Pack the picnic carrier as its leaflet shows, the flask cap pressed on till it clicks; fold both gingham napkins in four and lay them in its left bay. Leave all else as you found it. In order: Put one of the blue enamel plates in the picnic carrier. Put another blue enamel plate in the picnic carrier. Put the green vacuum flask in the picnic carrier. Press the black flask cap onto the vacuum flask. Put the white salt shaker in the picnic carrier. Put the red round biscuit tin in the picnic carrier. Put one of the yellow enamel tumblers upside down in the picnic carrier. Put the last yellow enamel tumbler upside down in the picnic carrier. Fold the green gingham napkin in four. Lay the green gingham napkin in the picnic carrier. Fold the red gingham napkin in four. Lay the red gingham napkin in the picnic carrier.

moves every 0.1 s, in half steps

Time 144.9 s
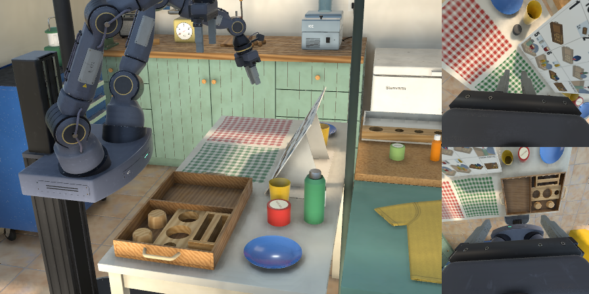C523 R487584639500600500473500404110e417557619 L531647751533595498549482414018e441559743

L572584564482448476500
L572582564478450477500
L572584564473450476500
L574584564471452476500
L572584564471452476500
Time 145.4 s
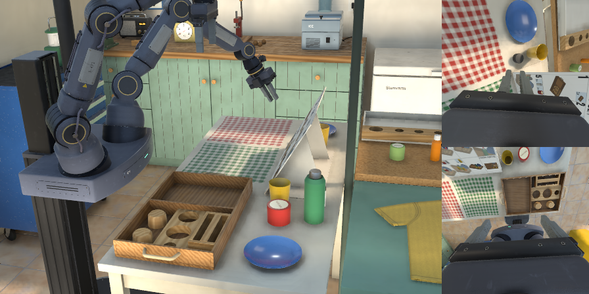C523 R487584639500600500473500404110e417557619 L550670768551586499574455450018e459573751

L571582563471454476500
L572582564471452474500
L569576561473456476500
L559568555476460477500
L545550540481470482500
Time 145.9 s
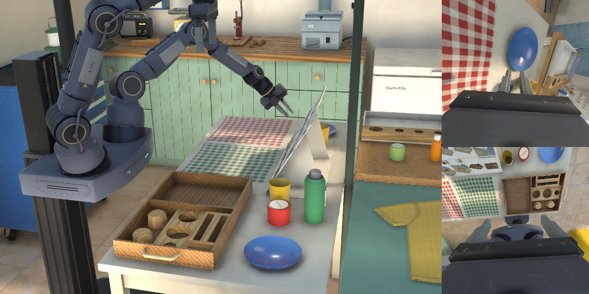C523 R487584639500600500473500404110e417557619 L568691785567574503574433494018e470598764

L529530526487480489500
L516512513494490493500
hold
hold
hold
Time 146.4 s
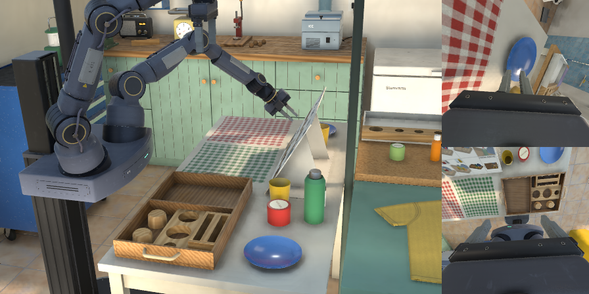C523 R487584639500600500473500404110e417557619 L572696789570571505571429505018e472605767

hold
L497496497
L497494495
hold
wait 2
L505514495
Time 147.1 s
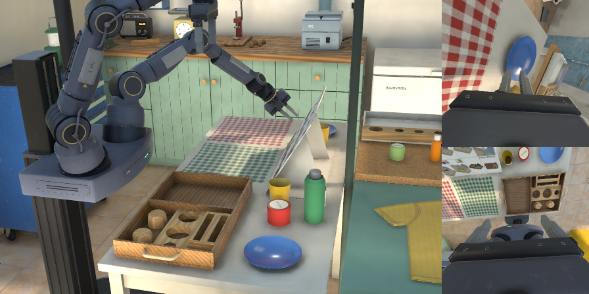C523 R487584639500600500473500404110e417557619 L572695788570571505571429505018e472605767

L513532493
L517544494
L518540498
L518536500
L520530499
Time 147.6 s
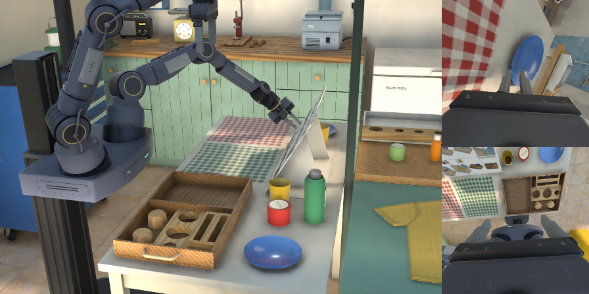C523 R487584639500600500473500404110e417557619 L577705788570571505571429505018e476615765

L520524499
L518518500
L510508500
L502500500
hold
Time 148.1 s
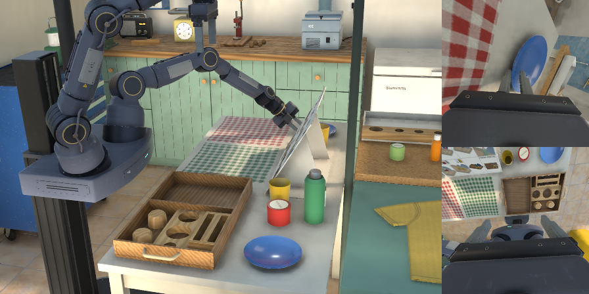C523 R487584639500600500473500404110e417557619 L581710788570571505571429505018e479622763

hold
L498498499500500500482
hold
hold
hold
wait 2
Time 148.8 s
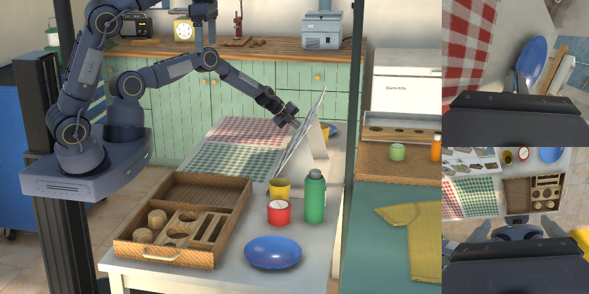C523 R487584639500600500473500404110e417557619 L581709788571570505570429505005e479622763

hold
hold
hold
Le497506505
hold
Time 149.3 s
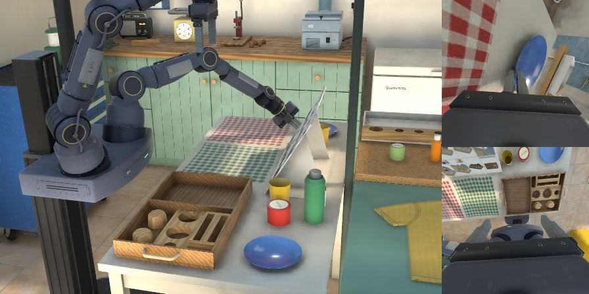C523 R487584639500600500473500404110e417557619 L581709788571570505570428505005e479623764

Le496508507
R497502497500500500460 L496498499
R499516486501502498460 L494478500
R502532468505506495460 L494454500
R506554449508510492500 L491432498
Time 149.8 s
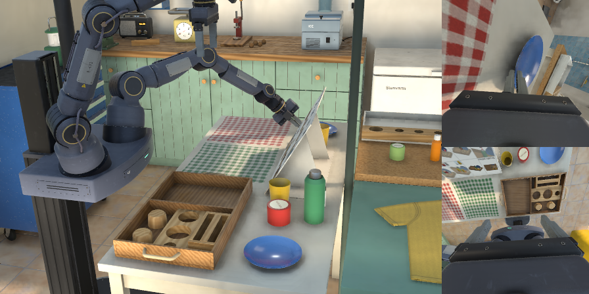C523 R487588636501600501471502404110e415556616 L581705788571570505570428505004e477619766

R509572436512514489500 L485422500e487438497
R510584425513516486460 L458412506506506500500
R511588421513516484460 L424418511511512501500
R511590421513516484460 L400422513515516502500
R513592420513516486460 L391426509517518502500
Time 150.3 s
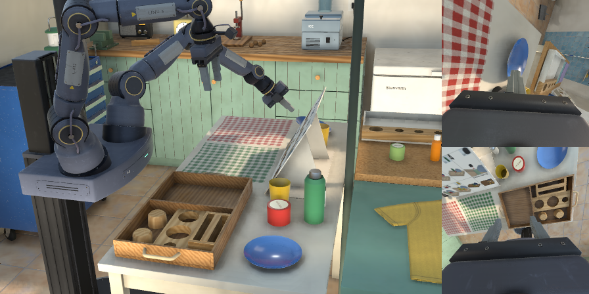C523 R491610618513598511459516410054e405554603 L567685790570571505571430495000e464597770

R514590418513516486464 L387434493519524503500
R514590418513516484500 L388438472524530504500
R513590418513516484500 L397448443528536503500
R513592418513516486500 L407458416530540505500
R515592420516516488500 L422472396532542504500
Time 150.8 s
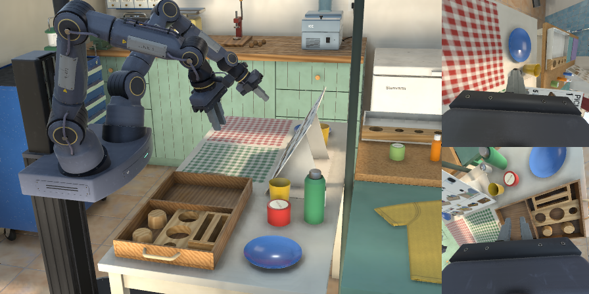C523 R496634597527594520450532420018e406556595 L540671779569573502567437461000e442576770

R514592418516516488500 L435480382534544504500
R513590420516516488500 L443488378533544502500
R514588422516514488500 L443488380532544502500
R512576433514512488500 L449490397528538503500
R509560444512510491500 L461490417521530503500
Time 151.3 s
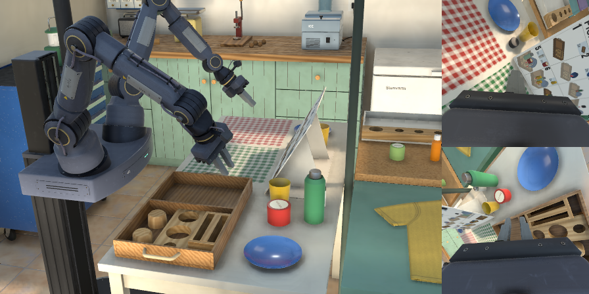C523 R500658577539587529444548433018e414565583 L526667750567575498547456423000e437563755

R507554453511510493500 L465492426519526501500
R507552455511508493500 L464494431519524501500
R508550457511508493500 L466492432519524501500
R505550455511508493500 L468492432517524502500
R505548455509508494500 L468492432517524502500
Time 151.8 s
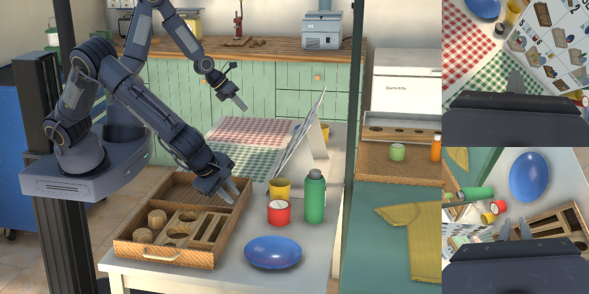C523 R503672565547582534442557443018e420576572 L517665731565576496528471408000e435556741

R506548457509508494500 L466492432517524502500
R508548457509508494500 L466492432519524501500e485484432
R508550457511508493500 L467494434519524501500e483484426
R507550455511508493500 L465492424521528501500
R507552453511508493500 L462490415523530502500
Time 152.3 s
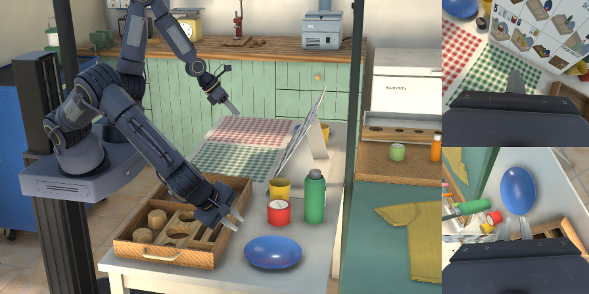C523 R505685553553576538441565452018e423590561 L509664713562578495507488401000e431552723

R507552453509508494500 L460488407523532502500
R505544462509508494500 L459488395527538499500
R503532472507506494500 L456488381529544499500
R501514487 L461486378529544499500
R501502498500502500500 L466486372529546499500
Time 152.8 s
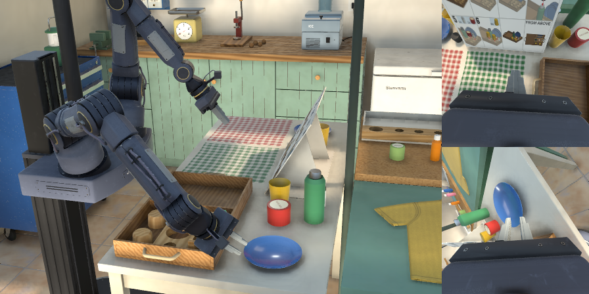C523 R507696544559570540442571460018e424603554 L499661684560580494472513405000e416552693

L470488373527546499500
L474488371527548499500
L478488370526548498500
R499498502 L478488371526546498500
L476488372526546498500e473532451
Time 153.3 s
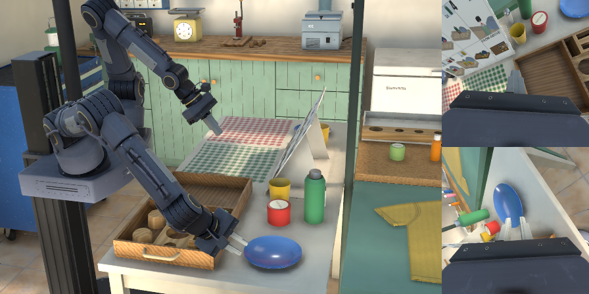C523 R507696544559571540441571461018e424603554 L493658650557581490437535430000e402561675

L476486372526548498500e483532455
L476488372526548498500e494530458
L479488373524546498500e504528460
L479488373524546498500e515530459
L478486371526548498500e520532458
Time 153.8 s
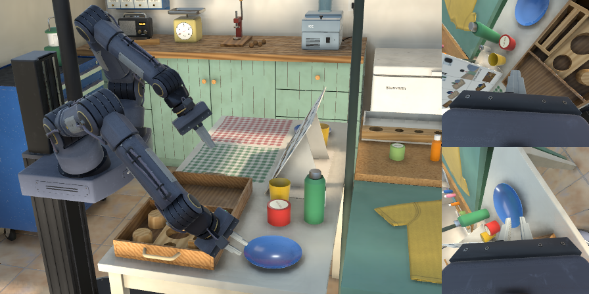C523 R507696544559571540441571460018e424602554 L488655615553584486417548472000e400569663

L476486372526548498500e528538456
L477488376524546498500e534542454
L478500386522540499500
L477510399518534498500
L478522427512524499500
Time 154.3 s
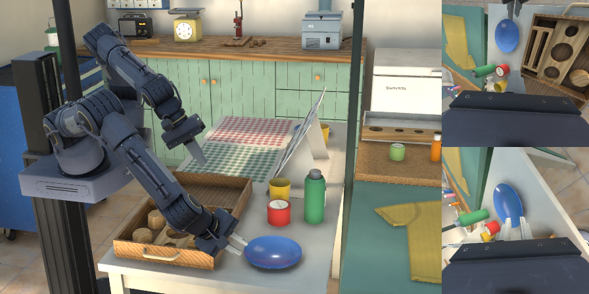C523 R507696544558571540441571461018e424602554 L483655584549586486415551517000e408580651

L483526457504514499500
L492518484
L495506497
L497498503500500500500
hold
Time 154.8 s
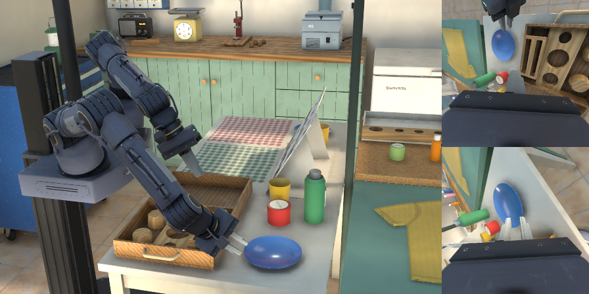C523 R507696544558571540441571460018e424602554 L480659577548586485417551523000e409585648

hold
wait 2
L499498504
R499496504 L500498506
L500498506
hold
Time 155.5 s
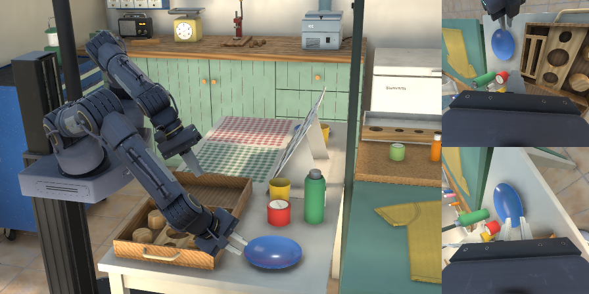C523 R507695544558571540441571461018e424602554 L480659578548586485417550523000e409584648

hold
L500498506498498500518
L508502523494492501500
L516504546490484500500
L529508573484474502500
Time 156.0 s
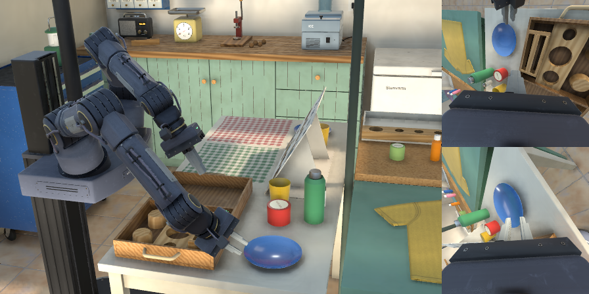C523 R507695544558571540441571461018e424602554 L483660584549586485415551514003e408582650

L536510594478466503500e488470526
L544514609474460504500e492468527
L546516616472456503500
L548514618474456502500
L549516620474454504500
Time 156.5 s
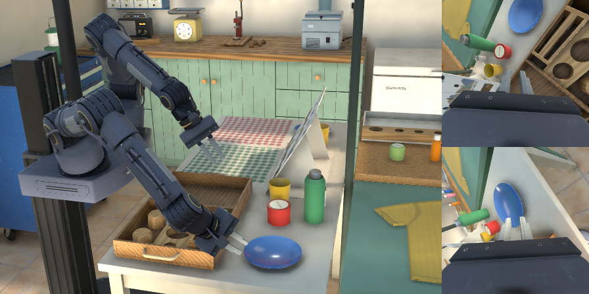C523 R507695544558571540441571461018e424602554 L495664613552584484417546470018e408573658

L549514620472454505500
L547516620472456503500
L547516620472456503500
L547516620472454505500
L546514616474456504500
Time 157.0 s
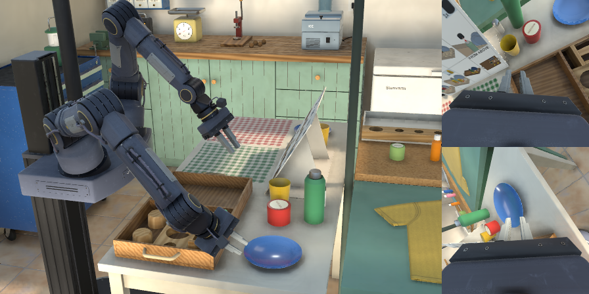C523 R507695544558571540441571461018e424602554 L507668644556582485437530429018e420565668

L546514618474456502500
L547516620474456502500
L547516622472456503500
L547516620472456503500
L547516620470456503500
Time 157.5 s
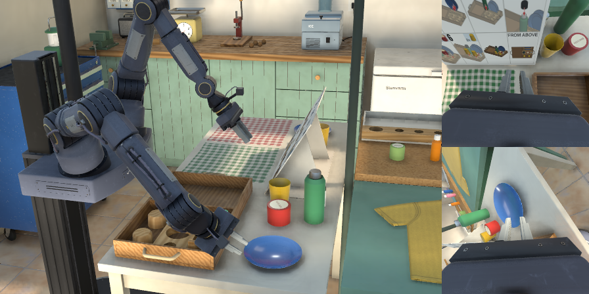C523 R507695544558571540441571460018e424602554 L519673675560579488470508405018e441560689

L546516616470458503500
L546516618470458503500
L546514618468460504500
L546514618468460502500
L549514620467460500500
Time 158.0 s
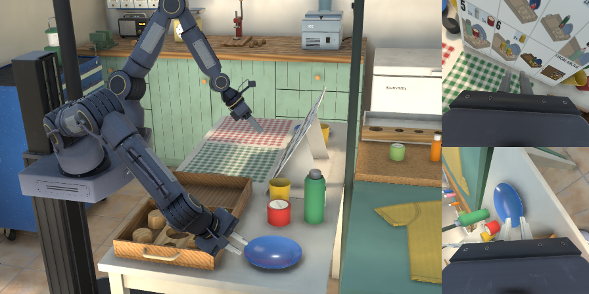C523 R507695544558571540441571460018e424602554 L532677705562577488507479403018e457563723

L546516616468462502500
L546514616468462502500
L546514616468460502500
L544516617468460502500
L544518619468460502500
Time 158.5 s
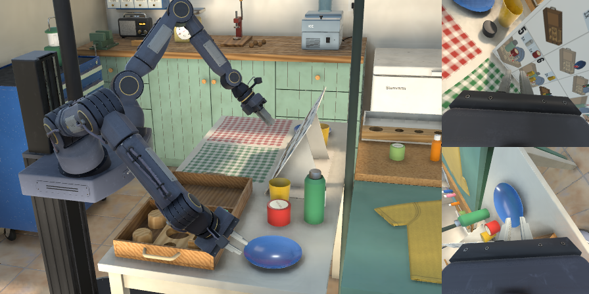C523 R507695544558571540441571460018e424602554 L544681735565575488540453421018e459574753

L544518619467460500500
L547516622465458501500
L547516620466460502500
L546516616468460502500
L544516617467460500500
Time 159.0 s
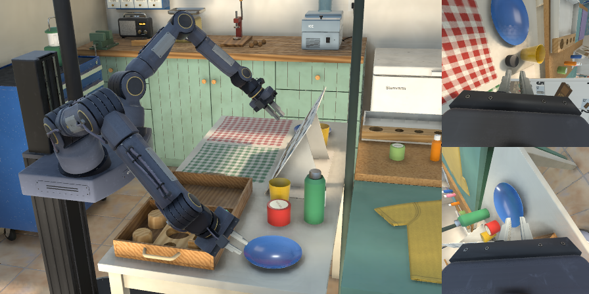C523 R507695544558571540441571460018e424602554 L556686767568572490564435459018e458589771

L543516615467460500500
R496498501 L541522607471464501500
L537528592477472500500
L528532569484480500500
L515530544492490500500
